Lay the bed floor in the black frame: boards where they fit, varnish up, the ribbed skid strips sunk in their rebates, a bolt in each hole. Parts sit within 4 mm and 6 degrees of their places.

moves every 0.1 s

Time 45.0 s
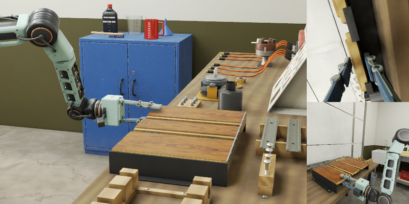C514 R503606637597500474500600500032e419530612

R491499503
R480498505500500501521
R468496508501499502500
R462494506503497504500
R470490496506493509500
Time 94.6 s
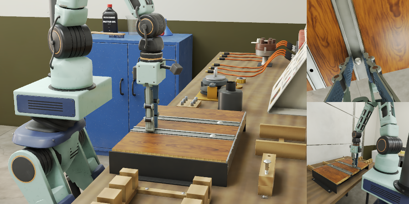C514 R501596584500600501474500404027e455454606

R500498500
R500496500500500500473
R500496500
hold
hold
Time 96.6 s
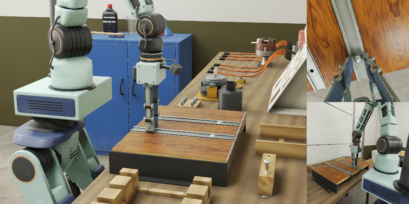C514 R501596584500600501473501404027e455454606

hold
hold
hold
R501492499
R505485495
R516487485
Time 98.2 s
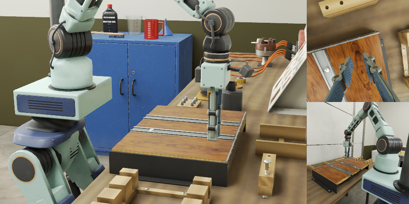C514 R544590544499600501473501404027e477472580

R538498462
R539499463
R538499464
R537498465
R534498468
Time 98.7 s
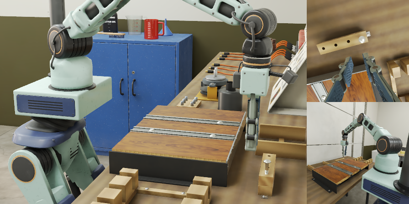C514 R564589525499600502473501404027e492492569

R526499475
R518499483
R509498491
R503499497
hold
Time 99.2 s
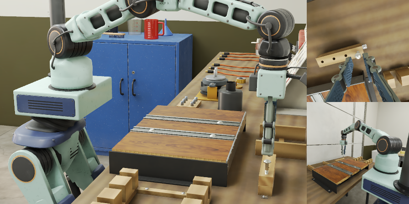C514 R571589519500600501473501404027e499506566

hold
R501507500
R500513500
R500516500
R500515500
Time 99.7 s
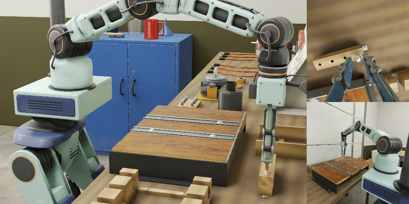C514 R571594519500600501473501404027e499507566

R500509500
R500503500
hold
R500500500500499500473
hold
hold
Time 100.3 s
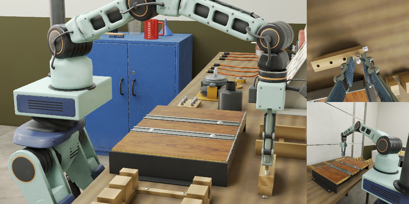C514 R571596519500600501474501404017e499508566

hold
hold
hold
hold
hold
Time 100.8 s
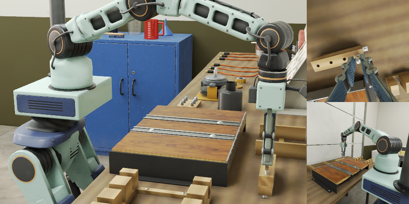C514 R571596519500600501474501404016e499508566

R500491500
R499481500
R497469504
R494465509
R485474522e481462510
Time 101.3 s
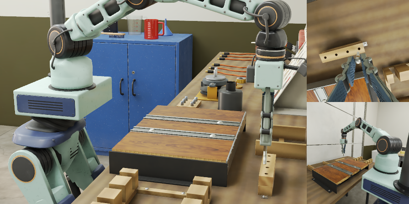C514 R569583521500600500474500404016e497501568

R476488535e473452515
R471497542e472452519
R470500545e474458522
R469502545e476465523
R468501545e477469523
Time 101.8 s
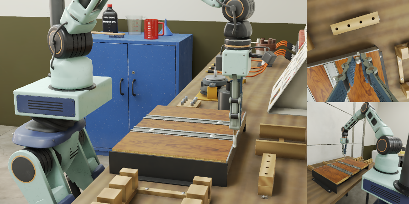C514 R553582544501600500474500404016e482476579

R469500545e477472524
R470501544e479476524
R470501543e480479525
R470501544e479480526
R470500544e479482526
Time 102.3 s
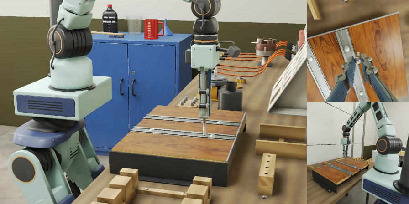C514 R535582569500600500474500404016e469462593

R470501544e479484526
R470501544
R470500543
R471500543
R471500544
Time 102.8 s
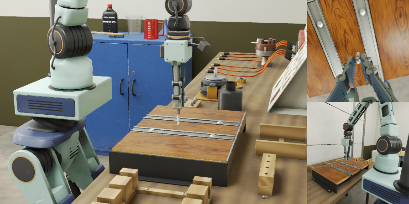C514 R519582592500600500474500404016e456454609

R472500541
R474501537
R480501529501501501500
R487500519
R494500510
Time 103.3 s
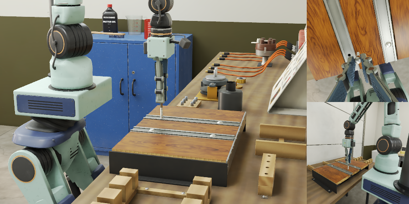C514 R507582608500600500473500404016e445452621

hold
hold
hold
R500500500
R500500502
R501500504
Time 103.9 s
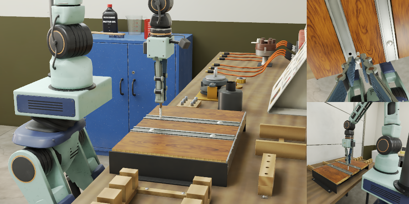C514 R507582609499600501473500404016e445452621

R502500505
R502501505
R502501505
R502500505
R502500505
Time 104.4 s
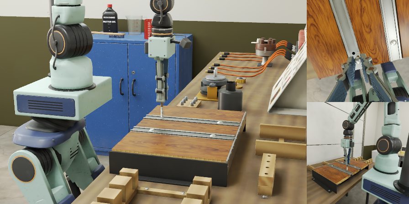C514 R508582611499600500473500404016e446452621

R501500505
R501500505
R501501505
R502501504
R502502504
